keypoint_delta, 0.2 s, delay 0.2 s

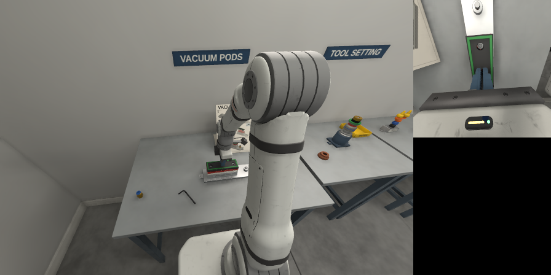R 81 589 466, 0 100 -1, 14 -1 -99, 4. Base. Camera 691, 0 67 75, 100 0 0

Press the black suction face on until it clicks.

R500505499499501504500501496 B500500500
